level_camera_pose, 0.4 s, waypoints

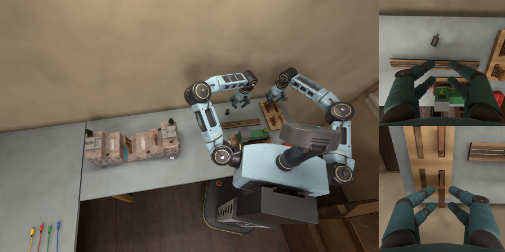R 531 1008 704, 1 100 0, -98 0 -18, 24, tips 19 -20 131, 19 20 131, -19 20 131, -19 -20 131. L 297 959 635, 0 100 0, 99 0 17, 24, tips 19 20 131, 19 -20 131, -19 -20 131, -19 20 131. Base. Camera 1986, 0 89 45, 100 0 0
R633752426501600500402500482024t500500500i500500500m500500500r500500500 L574740409500600500599500517024t500500500i500500500m500500500r500500500 B500500500

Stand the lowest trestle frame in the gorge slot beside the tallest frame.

R633752426500600500402500482016t500504500i500496500m500495500r500504500 Lm500499500
